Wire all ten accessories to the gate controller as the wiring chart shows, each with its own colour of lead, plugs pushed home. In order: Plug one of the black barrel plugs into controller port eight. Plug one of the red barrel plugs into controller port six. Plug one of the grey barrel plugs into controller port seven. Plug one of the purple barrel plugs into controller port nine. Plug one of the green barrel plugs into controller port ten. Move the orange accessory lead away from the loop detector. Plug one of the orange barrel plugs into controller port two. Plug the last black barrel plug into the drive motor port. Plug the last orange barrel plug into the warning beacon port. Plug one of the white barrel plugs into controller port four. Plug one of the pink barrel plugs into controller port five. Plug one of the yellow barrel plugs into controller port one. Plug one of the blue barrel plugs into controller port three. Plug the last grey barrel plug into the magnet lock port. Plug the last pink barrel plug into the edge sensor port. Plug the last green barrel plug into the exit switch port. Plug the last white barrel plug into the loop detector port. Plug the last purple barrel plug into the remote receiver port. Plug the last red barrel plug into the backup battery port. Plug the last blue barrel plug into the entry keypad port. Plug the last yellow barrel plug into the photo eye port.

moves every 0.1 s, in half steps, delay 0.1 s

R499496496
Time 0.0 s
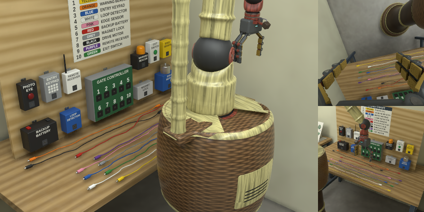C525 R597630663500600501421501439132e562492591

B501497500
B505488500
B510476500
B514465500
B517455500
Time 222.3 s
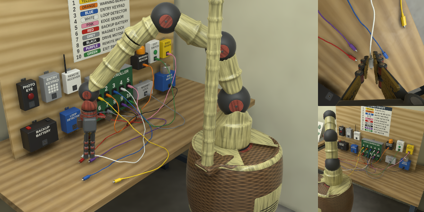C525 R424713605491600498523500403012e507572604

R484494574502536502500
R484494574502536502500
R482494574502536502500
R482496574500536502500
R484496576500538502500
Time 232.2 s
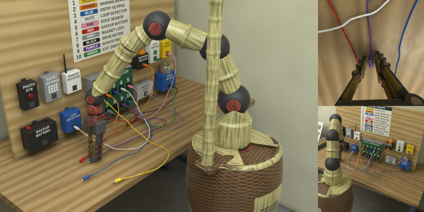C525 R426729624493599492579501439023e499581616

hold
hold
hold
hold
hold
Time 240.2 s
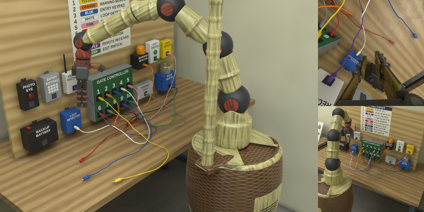C525 R413677652490599500510501400023e512565622

R504528465500464498500
R505528467500464500500
R505528467500464500500
R504528465500464500521
R504528465500464500500
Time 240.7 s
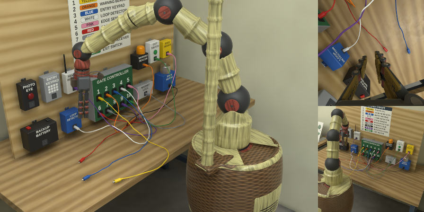C525 R413686642492600497543501410023e509568619

R506528465500464500500
R507528466500464500500
R505528467500466500500
R505528467500466500500
R505528467500464500500
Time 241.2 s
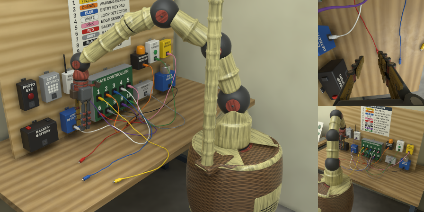C525 R413695633494600495571501429044e506570617

R505530469500464500500
R505532469500466500500
R503536471500470500500
R504536477500478500500
R504536485500488500500
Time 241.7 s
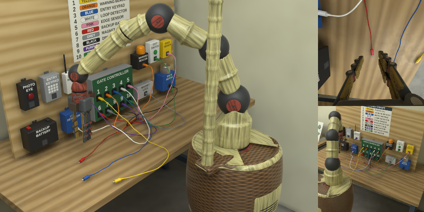C525 R414705625496600494589501455044e502574614

R503524493
R504508497
R504498499500500502500
hold
hold
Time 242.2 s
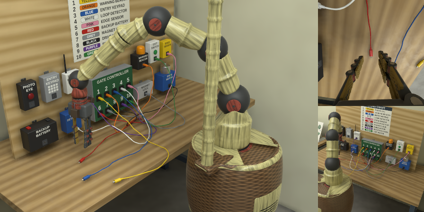C525 R414710623496600494591501458044e500577613

R502518500500500500479
R502542502
R504560501
R502560502
R504554499
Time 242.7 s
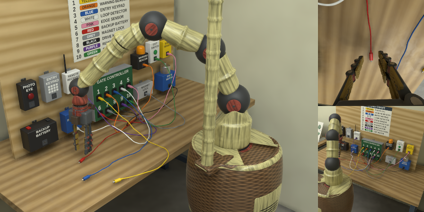C525 R414720623497600494591500458044e496581614

R504542499500498502500
R504528499
R502516500
R502506500
R504500499
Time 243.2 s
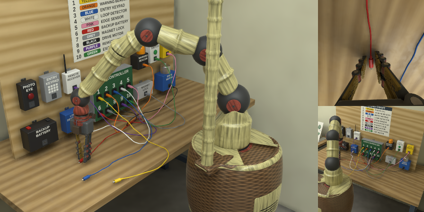C525 R414729623497600494591501459023e492587615

hold
hold
R504500499500500500477
hold
hold
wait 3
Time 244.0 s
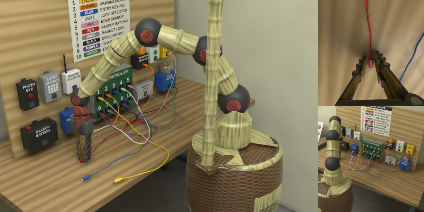C525 R414730623497600494591500459021e492588615

hold
hold
hold
hold
R502488500500504502500
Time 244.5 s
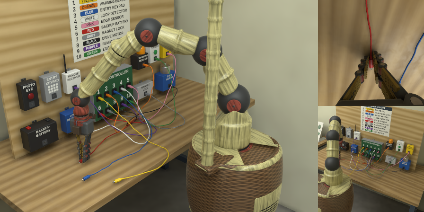C525 R414730623497600494591501459012e492588615

R500472500500514502500
R500460500500522500500
R500460498500530500500
R498464498500534500500
R496466501500534500500
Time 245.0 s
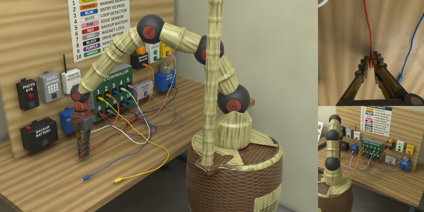C525 R413724623495600495583501445012e494584614

R492468501500536500500
R488470500500536500500
R486472498500536500500
R484476499500536500500
R478480500500536500500
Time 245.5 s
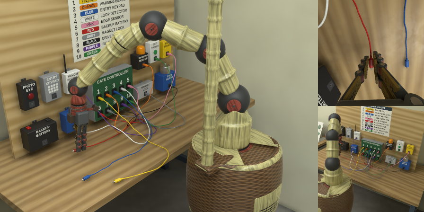C525 R410716623494600497560501420012e496581613

R474482500500534502500
R474486500500534502500
R475490498500536502500
R473492498500536500500
R473492498498536500500
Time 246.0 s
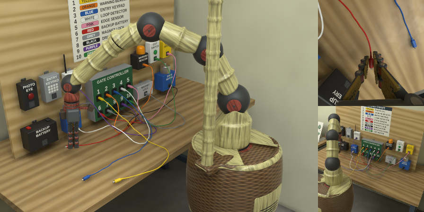C525 R403713623492600499530501405012e494582612

R473494498498536502500
R474494500500536502500
R474496500500534500500
R471494499500534502500
R473496498500536502500
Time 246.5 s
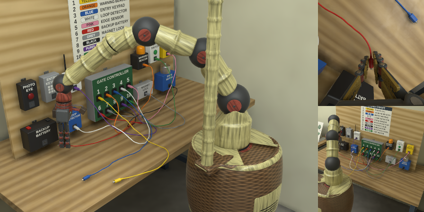C525 R395712623492600501496500400012e489586612

R474496500500536502500
R474498502500536500500
R474498502500536500500
R474500504500536502500
R475502506500534502500
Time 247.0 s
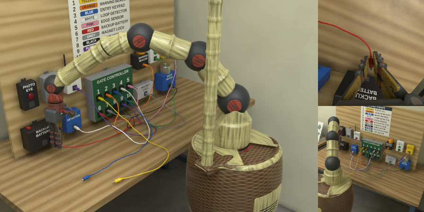C525 R387712624493600503463500407012e484592611

R477502510498532502500
R480506513498530500500
R480506515500522500500
R480508515500514502500
R486506512500508502500
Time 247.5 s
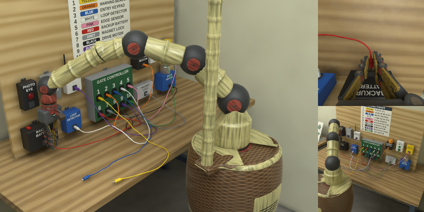C525 R380715627494600504438500421012e479599612

R495502507
hold
R504494499
hold
hold
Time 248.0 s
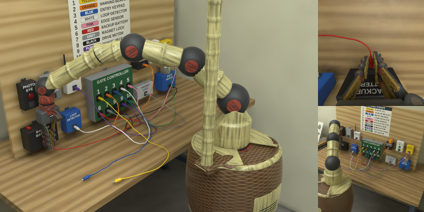C525 R378716629493600504435499424012e477602613

hold
R498496502
R497494505
R495496507
R495496507
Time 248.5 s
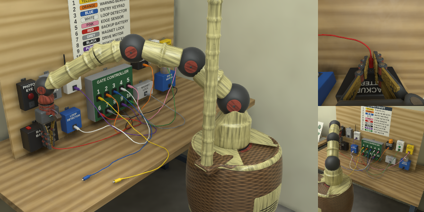C525 R377716629494600504436499424012e477602614

R495494507
R495494505
R493492507
R493492507
R489492510
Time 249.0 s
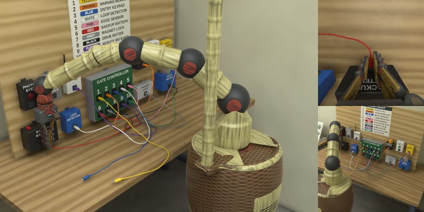C525 R375716631495600504436500424012e476605615

R487492510
R486492512
R488492512
hold
R493492507
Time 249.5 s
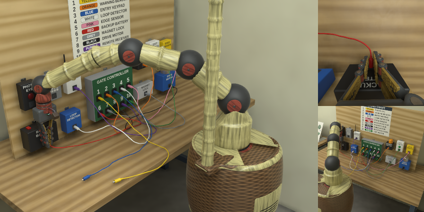C525 R374716632495600503436500424012e474607615

R495494505
R498494502
R502494500
R506496497
hold
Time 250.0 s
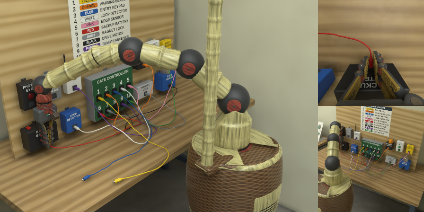C525 R374716632494600504436499424012e475606615

hold
hold
hold
R506494497
R508494497
hold
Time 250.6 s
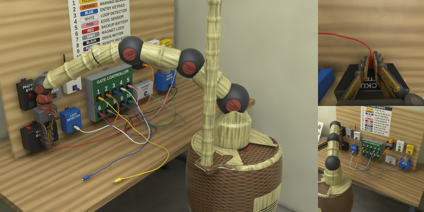C525 R374716632493600505435499424012e476605615

hold
R506492499
R502490502
R499490504
R497490507
R493490507
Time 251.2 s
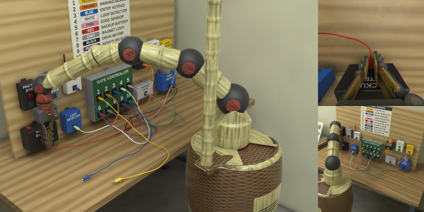C525 R374716632494600504436499423012e475605615

R491490510
R489490510
hold
R491490510
R495492507
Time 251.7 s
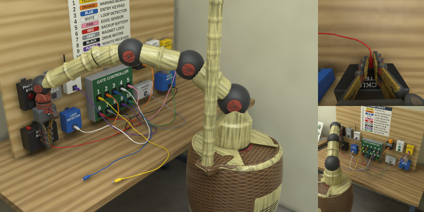C525 R374716632496600503436500424012e474607615

R498494502
R502494502
R504494499
hold
hold
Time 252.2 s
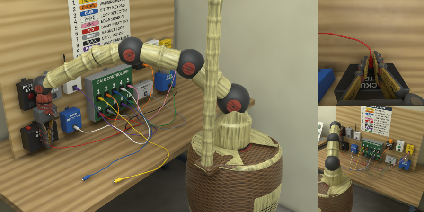C525 R374716632494600504436499423012e475605615

R504494499
R506494499
hold
hold
R504494499
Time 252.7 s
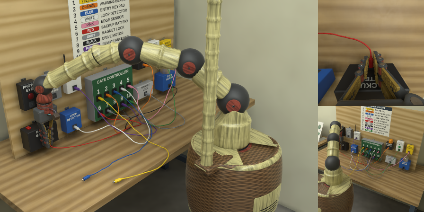C525 R374716632493600504436499423012e476605615

hold
hold
hold
R504494499500500500511
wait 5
R504498499
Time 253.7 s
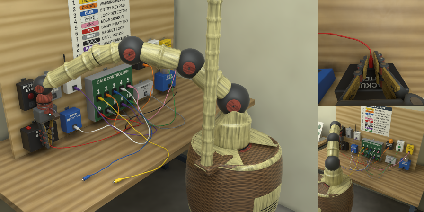C525 R374716632494600504436499423020e476605615

hold
R509492494500498500500
R524480484500490500500
R536472474500482502500
R541472469500472502500
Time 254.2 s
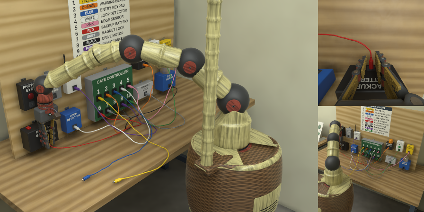C525 R376715630494600504438499421023e477602614

R539476467500466500500
R538484469500464498500
R538486469500464498500
R540488469500464498500
R541486469500464500500
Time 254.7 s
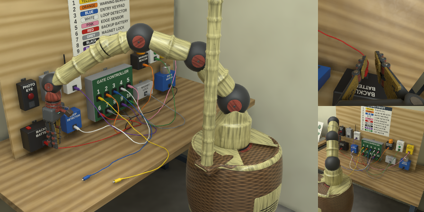C525 R386710621492600502465499406023e485591610

R541488469500464500500
R541490469500466500500
R539490467500466500500
R541492467500464498500
R541492469500464498500
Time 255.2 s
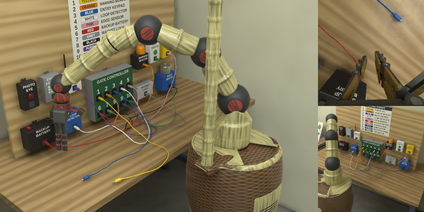C525 R397708612491600500498500400023e492582606

R541492469500464500521
R541492469500464500500
R541492469500464498500
R541492469500466498500
R540490469500466500500
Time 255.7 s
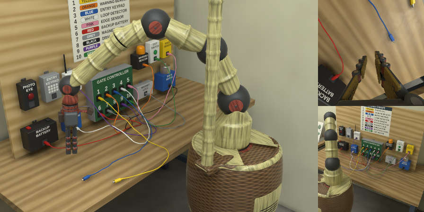C525 R407707604492600498532501405023e499576603

R542488471500464500500
R542486473500464500500
R542486473500464498500
R542492471500466498500
R540500471500470498500
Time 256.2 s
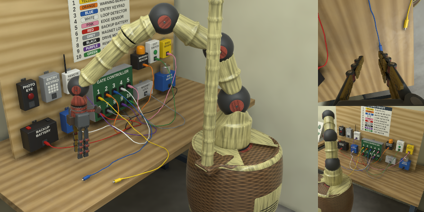C525 R418705596493600496562501421044e506571600

R534510474500478500500
R524520484498486500500
R515524491
R508512497500498500500
hold
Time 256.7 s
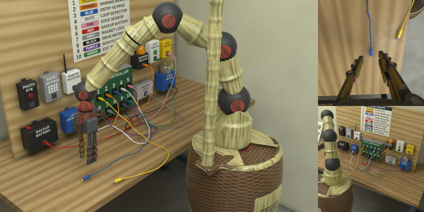C525 R425709590494600495575501434044e508570598

hold
hold
hold
hold
R498498502
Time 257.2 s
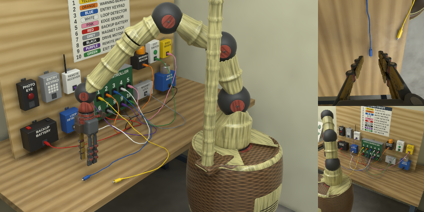C525 R425709590494600495575501434044e508570598

hold
hold
hold
R504518499500500500479
R504542499
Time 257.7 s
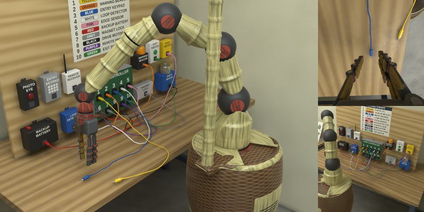C525 R425710590494600495575501434044e508571598

R504560501
R504562501
R506556499
R504542499
R502528500
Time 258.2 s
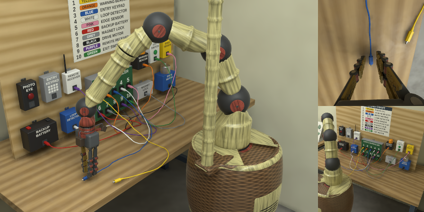C525 R425726590495600495575500434027e500579597

R502518500
hold
R504500499
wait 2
R504500499500500500477
hold
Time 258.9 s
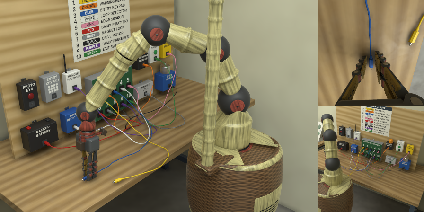C525 R425729590495600495575501434023e498581597

hold
hold
hold
hold
hold
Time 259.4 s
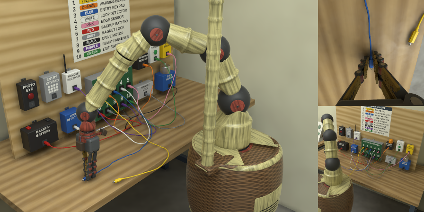C525 R425730590495600495575500434013e498581597

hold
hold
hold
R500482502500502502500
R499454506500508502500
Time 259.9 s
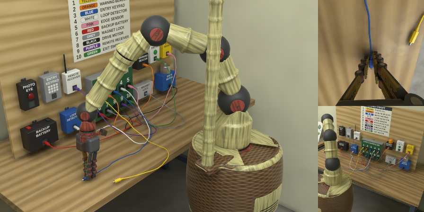C525 R425730590495600495575500434012e498581597

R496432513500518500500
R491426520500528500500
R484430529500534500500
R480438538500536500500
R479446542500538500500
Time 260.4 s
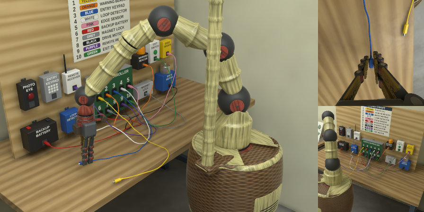C525 R422713596493600496558501419014e505573599

R475448545500538500500
R475448547500536500500
R475450547502536500500
R476450549502538500500
R475450547500536500500
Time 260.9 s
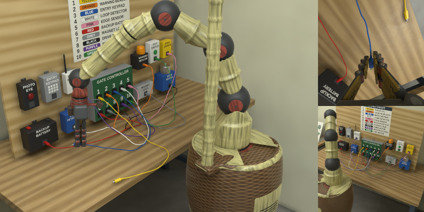C525 R415700608492600498526500403013e507570604

R475450547500536500500
R475450547500536500500
R474450549502536500500
R476450549502538500500
R475450547500538502500
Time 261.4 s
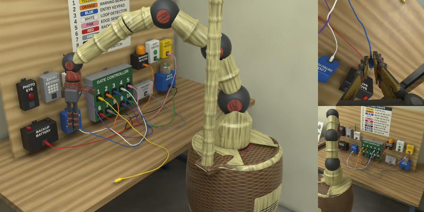C525 R408687622492600501491500400012e506569609

R475450547500536502500
R475450547500536500500
R478452548500536500500
R476452549500536500500
R474454549502536500500
